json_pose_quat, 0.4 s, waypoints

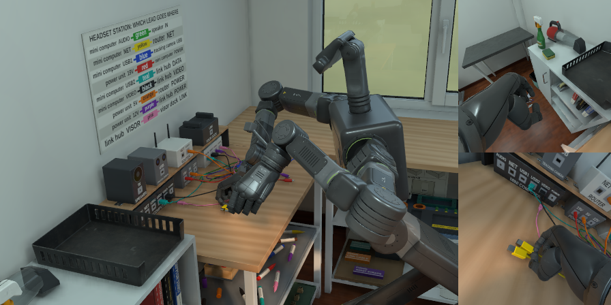R 465 -181 -3, 6 16 -99, 93 -36 0, 0, tips 18 40 106, 19 53 108, 7 44 64, -10 41 57, -22 42 51. L 400 335 268, 35 -22 -91, -53 -85 0, 7, tips 17 -31 107, 18 -62 108, 6 -43 74, -10 -40 66, -22 -39 60. Base. Camera 331 1512 907, 6 -92 -38, -100 -5 -6
{"right": {"position": [0.465, -0.181, -0.003], "rotation": [0.049, -0.823, -0.562, -0.070], "gripper": 0.000, "thumb": [0.018, 0.040, 0.106], "index": [0.019, 0.053, 0.108], "middle": [0.007, 0.044, 0.064], "ring": [-0.010, 0.041, 0.057], "little": [-0.022, 0.042, 0.051]}, "left": {"position": [0.400, 0.335, 0.268], "rotation": [0.059, 0.940, -0.267, 0.202], "gripper": 0.007, "thumb": [0.017, -0.031, 0.107], "index": [0.018, -0.062, 0.108], "middle": [0.006, -0.043, 0.074], "ring": [-0.010, -0.040, 0.066], "little": [-0.022, -0.039, 0.060]}, "base": [0.000, 0.000, 0.000]}

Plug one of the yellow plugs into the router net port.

{"right": {"position": [0.466, -0.181, 0.013], "thumb": [0.023, 0.067, 0.082], "index": [0.026, 0.027, 0.084], "middle": [0.007, 0.044, 0.063], "ring": [-0.010, 0.043, 0.056], "little": [-0.021, 0.042, 0.051]}, "left": {"gripper": 0.006, "index": [0.017, -0.063, 0.107], "middle": [0.006, -0.044, 0.074], "ring": [-0.010, -0.040, 0.067]}}
